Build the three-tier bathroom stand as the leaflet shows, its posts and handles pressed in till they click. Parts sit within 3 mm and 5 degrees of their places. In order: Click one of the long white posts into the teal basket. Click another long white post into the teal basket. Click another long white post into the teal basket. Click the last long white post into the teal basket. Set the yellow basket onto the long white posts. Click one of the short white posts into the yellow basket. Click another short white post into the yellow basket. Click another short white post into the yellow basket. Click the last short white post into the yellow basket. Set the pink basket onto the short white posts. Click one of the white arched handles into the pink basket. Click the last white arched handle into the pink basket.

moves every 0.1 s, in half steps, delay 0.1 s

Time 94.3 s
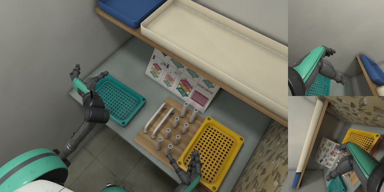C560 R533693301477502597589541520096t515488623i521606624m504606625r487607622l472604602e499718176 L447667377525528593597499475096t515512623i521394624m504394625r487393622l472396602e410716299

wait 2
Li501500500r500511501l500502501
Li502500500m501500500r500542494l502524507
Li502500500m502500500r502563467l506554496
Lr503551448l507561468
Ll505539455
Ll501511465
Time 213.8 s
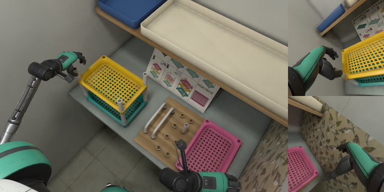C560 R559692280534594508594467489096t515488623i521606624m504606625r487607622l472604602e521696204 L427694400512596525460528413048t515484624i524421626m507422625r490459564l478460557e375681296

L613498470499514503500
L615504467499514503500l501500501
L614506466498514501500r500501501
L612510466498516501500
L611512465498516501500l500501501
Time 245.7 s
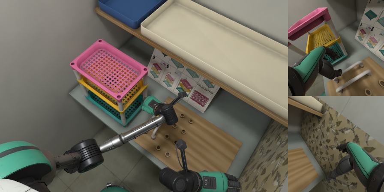C560 R559692280534594508594467489096t515488623i521606624m504606625r487607622l472604602e521696204 L510730369511597522574507433041t515481624i524426626m507425625r490460566l478461560e450686300

L514558503500492491500e505494507
L507536501501498497500e503498501
L506516499
L508504499500500500500
hold
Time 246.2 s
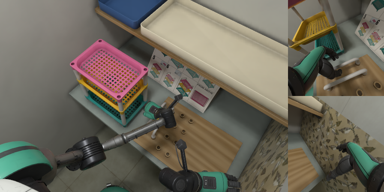C560 R559692280534594508594467489096t515488623i521606624m504606625r487607622l472604602e521696204 L513743371518595524579500439041t515481624i524426626m507426625r490460566l478461560e452685302

hold
hold
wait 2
L506514499t500496500i500507499m500505500
L507528501e506492508
L507534501t500496500i500506500m500505500e506488513
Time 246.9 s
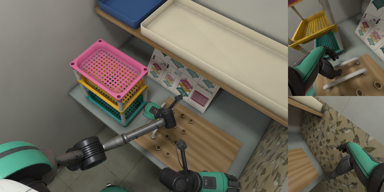C560 R559692280534594508594467489096t515488623i521606624m504606625r487607622l472604602e521696204 L513744371519595524579500439039t515480624i524427626m507427625r490460566l478461560e452684302

L505530502t500496500i500504500m500505500e505490511
L504520500i500504500m500505500
Lt500496500i500505500m500505500
Lt500496500i500505500m500505500
Lt500496500i500505500m500505500
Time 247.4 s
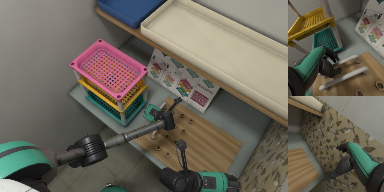C560 R559692280534594508594467489096t515488623i521606624m504606625r487607622l472604602e521696204 L513750371519595524579500439023t515474624i524437625m507436625r490460566l478461560e453683303

Lt500496500i500505500m500506500
Lt500496500i500505500m500506500
Lt500496500i500505500m500506500
Lt499496500i500505500m500506500
Lt499500500i500506500m500501500
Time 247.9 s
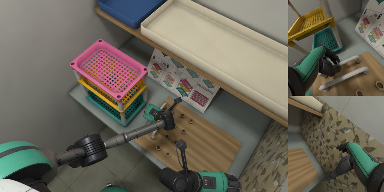C560 R559692280534594508594467489096t515488623i521606624m504606625r487607622l472604602e521696204 L513750371519595524579500439011t516469624i524443626m507443626r490460566l478461560e453683303

Lt500495499i499502499m499503498
Lt501488497i498504498m499505497r500499498l501500498
Lt502480494i498506497m499508496r500500497l501500497
L506492499t502480493i498508497m499509496r500500497
L506482499t502480493i498510496m499510495r500500497l501500497
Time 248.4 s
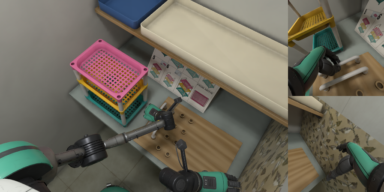C560 R559692280534594508594467489096t515488623i521606624m504606625r487607622l472604602e521696204 L513750371519595524579500439007t515468624i523446626m506445626r490460564l479461558e453683303

L504476500m499511495r500500497
L504478498r500500497l500500498
L505486498r500500497l500500498
hold
L506500499m500510495r500499497l500499498
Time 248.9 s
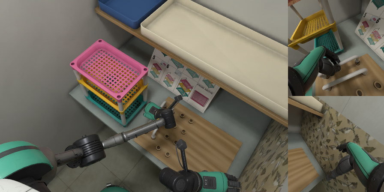C560 R559692280534594508594467489096t515488623i521606624m504606625r487607622l472604602e521696204 L513745371519595524579500439007t515467624i523446626m505445626r490460560l479461555e451684304

hold
hold
Lt501481493r500499499l500499498
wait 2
L506480499r499499499
L508456499501504502500
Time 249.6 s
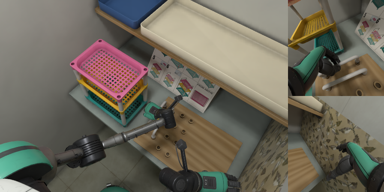C560 R559692280534594508594467489096t515488623i521606624m504606625r487607622l472604602e521696204 L513745371518595524579500439007t515467624i523446625m506445626r490458557l478459551e452684304

L514430496502510504500
L517410495502516505500
L523398492503522507500
L525394491504526509500
L526392491507530510500e493490525
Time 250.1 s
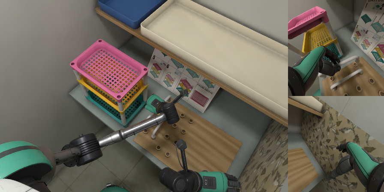C560 R559692280534594508594467489096t515488623i521606624m504606625r487607622l472604602e521696204 L516723369518596523571503429007t515467624i523446625m506445626r490458556l478459551e448685305

L527392492507532510500e493486529
L527394492507536510500e496484530
L525396493508536509500e496482530
L523396497511536510500
L517398499511536510500
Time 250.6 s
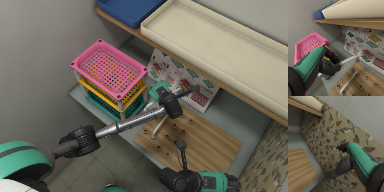C560 R559692280534594508594467489096t515488623i521606624m504606625r487607622l472604602e521696204 L520696368518595524546514412007t515467624i523446625m506445626r490458556l478459551e447681312

L509398505510536509500
L499398512512534508500
L481404521514530507500
L462414534513524505500e456480543
L443434545511514504500e443484540
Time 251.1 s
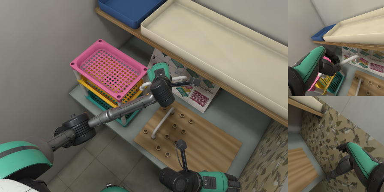C560 R559692280534594508594467489096t515488623i521606624m504606625r487607622l472604602e521696204 L519672370519594529519525405007t515467624i523446625m506445626r490458556l478459551e443676320

L431450552508504503500
L424468555504496500500t500481493r500499499l500499500
L418480558502490499500
L415490559500486500500
L415496559497482499500e444494511
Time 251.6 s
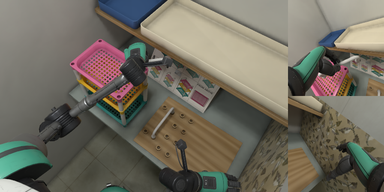C560 R559692280534594508594467489096t515488623i521606624m504606625r487607622l472604602e521696204 L496659385518592534517531407007t515467624i523446625m506445626r490457556l478458551e428674328

L414500557495480498500
L414502557493478499500
L413506556492474497500
L413506556491472495500
L412506554488472492500
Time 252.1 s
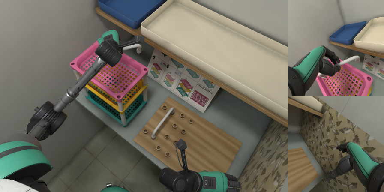C560 R559692280534594508594467489096t515488623i521606624m504606625r487607622l472604602e521696204 L471660400515594532536525410007t515467624i523446625m506445626r490457556l478458551e415673329

L412504554487470490500e475488507
L412506554486468489500e478486510
L413506551486468489500e482484510
L416506548485468487500
L423508544486468484500
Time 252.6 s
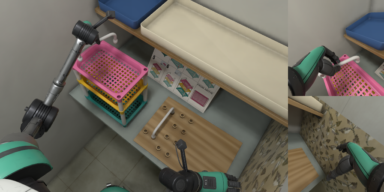C560 R559692280534594508594467489096t515488623i521606624m504606625r487607622l472604602e521696204 L449661412517595525558511420007t515467624i523446625m506445626r490457556l478458551e409670331

L430512539486470484500
L440516533490474487500
L465524520494484492500
L489528509498492496500
L503520501
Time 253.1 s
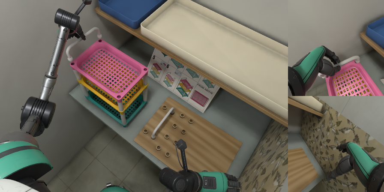C560 R559692280534594508594467489096t515488623i521606624m504606625r487607622l472604602e521696204 L430666422525595520576493435007t515467624i523446625m506445626r490457556l478458551e408668332

L506506499
hold
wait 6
L510496498
hold
hold
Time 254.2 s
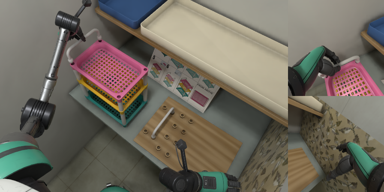C560 R559692280534594508594467489096t515488623i521606624m504606625r487607622l472604602e521696204 L430668422525595520576494436007t515467624i523446625m506445626r490457556l478458551e408669331

hold
L509500500498498501500
L509502500497496499500
L507502501497496499500
L507502501498496501500
L509504500
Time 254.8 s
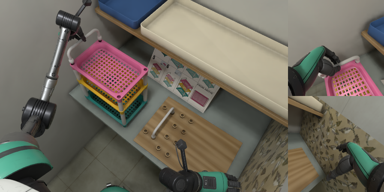C560 R559692280534594508594467489096t515488623i521606624m504606625r487607622l472604602e521696204 L430668422526595520578492437007t515467624i523446625m506445626r490457556l478458551e409668332

L508508499
L508512499
L508512499
L508512499
L506512499
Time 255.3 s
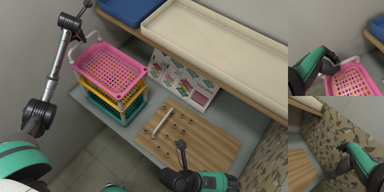C560 R559692280534594508594467489096t515488623i521606624m504606625r487607622l472604602e521696204 L430671422525595519578492438007t515467624i523446625m506445626r490457556l478458551e409669331

L508510499
hold
hold
hold
hold
L508498499
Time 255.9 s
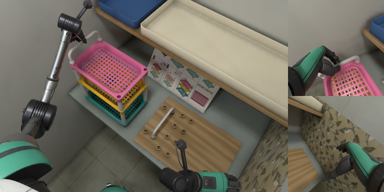C560 R559692280534594508594467489096t515488623i521606624m504606625r487607622l472604602e521696204 L430672422525595520578492438007t515467624i523446625m506446625r490457556l478458551e408670331

L508488499
L508478499
L508472499
hold
L508492499
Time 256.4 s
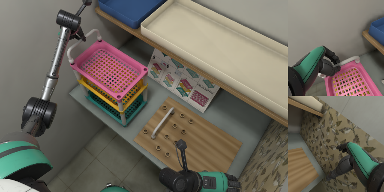C560 R559692280534594508594467489096t515488623i521606624m504606625r487607622l472604602e521696204 L430668422525595519578492438007t515467624i523446625m506445626r490457556l478458551e409668332

hold
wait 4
L509502500
L509506500502500499500
L508510499
L508510499
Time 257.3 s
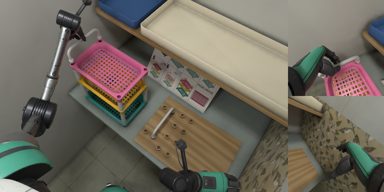C560 R559692280534594508594467489096t515488623i521606624m504606625r487607622l472604602e521696204 L430669422526595520578492438007t515467624i523446625m506445626r490457556l478458551e409668332

L508512499
L506512499
L506512499
L508510499
L508508499
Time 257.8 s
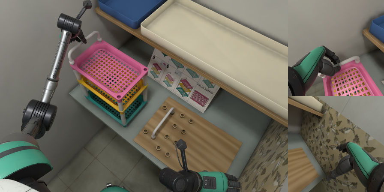C560 R559692280534594508594467489096t515488623i521606624m504606625r487607622l472604602e521696204 L430672422526595520578492438007t515467624i523446625m506445626r490457556l478458551e409670331

L508502499
hold
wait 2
L508508499t501478492i498511495m499511494e492502497
L508518499t501477492
L508522499
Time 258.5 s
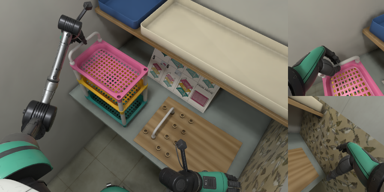C560 R559692280534594508594467489096t515488623i521606624m504606625r487607622l472604602e521696204 L430674422526595520578492438007t515467624i524446625m506445626r490457556l478458551e408671330

L508528499m500511495
L508528499
Lt502476491i497510496m500511495
L511526500
hold
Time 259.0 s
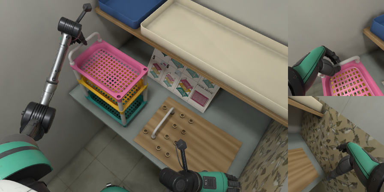C560 R559692280534594509594467489096t515488623i521606624m504606625r487607622l472604602e521696204 L430674422526594522578492438007t515468624i524447625m507446625r490457556l478458551e407671329

L511524500
L511516500
L511506500
L511498500
L509490500
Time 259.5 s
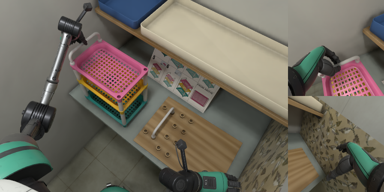C560 R559692280534594509594467489096t515488623i521606624m504606625r487607622l472604602e521696204 L430674422526594521578492438007t516468624i524447625m508446625r490457556l478458551e408671330

L508490499
L508492499
Lm498512494
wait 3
L508500499t502482494i498508497m498509495
L508504499t501494499i499503499m499503499
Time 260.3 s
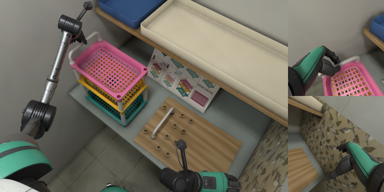C560 R559692280534594508594467489096t515488623i521606624m504606625r487607622l472604602e521696204 L430673422526595520578492438007t515468624i524447625m508446626r490457556l478458551e408670330

L508504499t500501500i500499500m500499500
L508498499t500501500i500499500
L508480499t500501500i500498500m501498500
L510462498t500502500i500498500m500498500
L515456495499508503500t500505500i500493500m500493500r500501501l500501501
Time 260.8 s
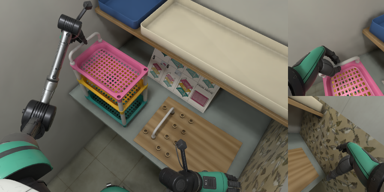C560 R559692280534594508594467489096t515488623i521606624m504606625r487607622l472604602e521696204 L430671422526595520578492438011t515470624i523445625m508444626r490457556l478458551e408670331

L522464490500520504500t500510500i500487500m499487499r500501502l501502505
L529474485499530507500t500512500i500485500m499484499r500502506l500501503
L533484481500536509500t500508500i500487500r500501504l501502505
L537488480500538509500t500502500i500493500m499494500r500503504l500500503
L537490480500538509500r500502503
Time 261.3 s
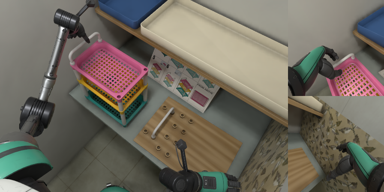C560 R559692280534594508594467489096t515488623i521606624m504606625r487607622l472604602e521696204 L435664419525596514563495423040t515482625i524427625m507426625r490459561l478460556e407668332

L536492478500538509500r500501503l500500502
L538492477501538508500
L538494477501540508500r500500502e483502496
L541494478502540510500r500499502l501500501
L540494476504538509500
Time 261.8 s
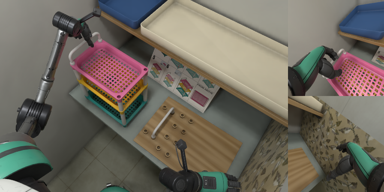C560 R559692280534594508594467489096t515488623i521606624m504606625r487607622l472604602e521696204 L442663413521598507533500406040t515481625i524426625m507426625r490461565l478460558e404669331

L542494477503538507500
L542496477505538507500l500501501
L543496474505538507500
L543496474505538507500
L543496474505540507500
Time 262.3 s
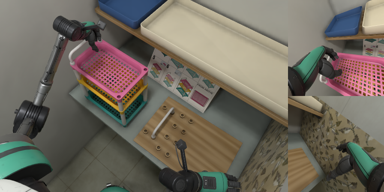C560 R559692280534594508594467489096t515488623i521606624m504606625r487607622l472604602e521696204 L451662407516599505499505400040t515481625i524426625m507426625r490460566l478461560e402670330

L545498474507540506500
L545500474508538503500
L546502471508538503500
L546502471508538503500
L548502470508538503500
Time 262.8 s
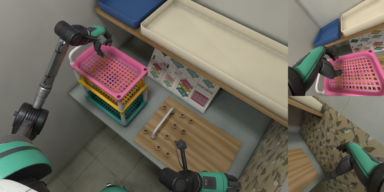C560 R559692280534594508594467489096t515488623i521606624m504606625r487607622l472604602e521696204 L460662400513599506465511407040t515481625i524426625m507426625r490460566l478461560e401671328

L550504469507538501500
L554506468508540499500
L555510467508540499500
L559514465507538497500
L562518462507538495500
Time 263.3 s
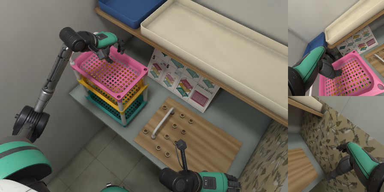C560 R559692280534594508594467489096t515488623i521606624m504606625r487607622l472604602e521696204 L471664392515598509435517426040t515481625i524426625m507426625r490460566l478461560e401674326

L567526460507538495500
L571532458505538496500
L577542456502538495500
L581550456502540495500
L581562456502540499500
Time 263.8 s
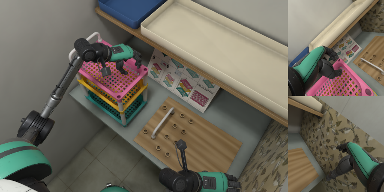C560 R559692280534594508594467489096t515488623i521606624m504606625r487607622l472604602e521696204 L485671382522597507416522450040t515481625i524426625m507426625r490460566l478461560e404678323

L578568459500538504500
L574570463502538510500
L568568470503538512500
L559566476506536515500
L553562477507534516500
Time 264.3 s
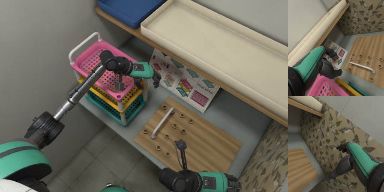C560 R559692280534594508594467489096t515488623i521606624m504606625r487607622l472604602e521696204 L504689372517598501403517486040t515481625i524426625m507426625r490460566l478461560e412680323

L548558479510534518500
L545558483512534517500
L541558484514534516500
L539558485514534516500
L537558486515532515500
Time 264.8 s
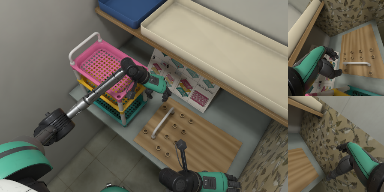C560 R559692280534594508594467489096t515488623i521606624m504606625r487607622l472604602e521696204 L513705367504600507402502517040t515481625i524426625m507426625r490460566l478461560e422678325

L536558487517532514500
L533562486518532512500
L532566488518534512500
L531570486518534512500
L529576487520532511500
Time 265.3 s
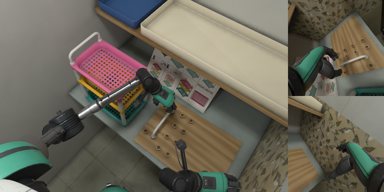C560 R559692280534594508594467489096t515488623i521606624m504606625r487607622l472604602e521696204 L519721365496597522412486545040t515481625i524426625m507426625r490460566l478461560e431676325

L526584489517528508500
L523588492514524507500
L515574495
L510552498504506500500
L506526499
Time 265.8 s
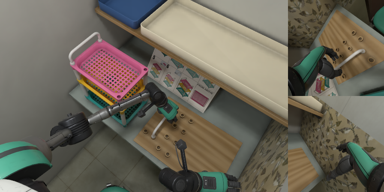C560 R559692280534594508594467489096t515488623i521606624m504606625r487607622l472604602e521696204 L523739363496594534423476559040t515481625i524426625m507426625r490460566l478461560e439677322

L506510499
hold
hold
L507502501
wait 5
L506504499
hold
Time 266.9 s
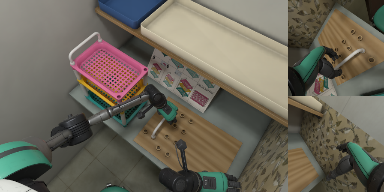C560 R559692280534594508594467489096t515488623i521606624m504606625r487607622l472604602e521696204 L523742363497594534423476559040t515481625i524426625m507426625r490460566l478461560e439677321

hold
L507504501
hold
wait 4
L505516498t500494500i500505500m500505500
L505532496
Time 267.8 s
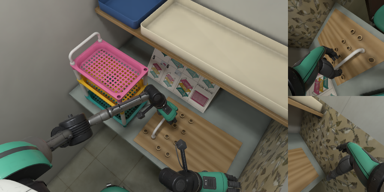C560 R559692280534594508594467489096t515488623i521606624m504606625r487607622l472604602e521696204 L523743363497594534423476559040t515481625i524426625m507426625r490460566l478461560e440677321

L507540495i500505500m500505500
L508536499t499495500i500505500m500505500
L508522499t499496500i500505500m500505500
Lt500495500i500505500m500505500
L506502499t500495500i500505500m500505500
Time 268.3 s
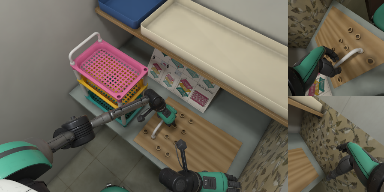C560 R559692280534594508594467489096t515488623i521606624m504606625r487607622l472604602e521696204 L523750363497594534423476559024t515473625i524434625m507434625r490460566l478461560e442678319

Lt500495500i500505500m500505500
Lt500495500i500505500m500505500
Lt500495500i500505500m500505500
Lt500495500i500505500m500505500
Lt500500499i500501500m500505500
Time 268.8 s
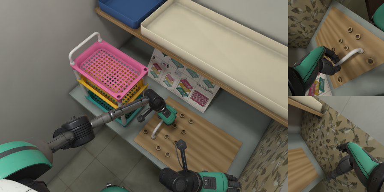C560 R559692280534594508594467489096t515488623i521606624m504606625r487607622l472604602e521696204 L523750363497594534423476559011t515467625i524440626m507440625r490460566l478461560e442678319

Lt500495498i500503499m500501499
Lt501487496i499506498m499503498r500500498l501500498
Lt502480494i498508497m499506497r500500497
Lt502479493i498510496m499508496l501499497
L507492501t502481493i498511496r500500497
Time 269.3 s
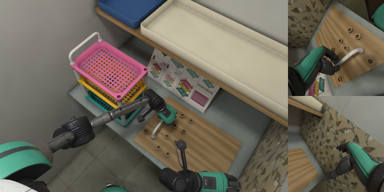C560 R559692280534594508594467489096t515488623i521606624m504606625r487607622l472604602e521696204 L523750363497594534423476559007t515464624i524442626m506443625r490460564l479461558e442678319

L507484501r500500497l501500497
L506478499l500500498
L506480499r500500497l500500498
L506486499l500500498
hold
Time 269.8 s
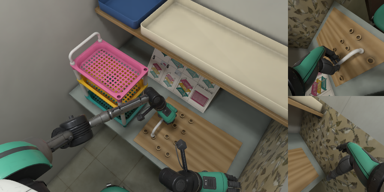C560 R559692280534594508594467489096t515488623i521606624m504606625r487607622l472604602e521696204 L523746363497594535423476559006t515464624i524442626m506444625r490460560l479460555e440678320

Lr500499498l500499498
hold
L509502500
Lr500499499l500499499
hold
hold
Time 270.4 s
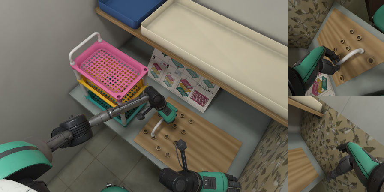C560 R559692280534594508594467489096t515488623i521606624m504606625r487607622l472604602e521696204 L523745363497594534423476559006t515464624i524442626m506444625r490459557l478459552e440678320

L506482499i497511496r499499499l500499499
L506458499
L503430503496500500500
L500412504493498499500
L494398507489498494500
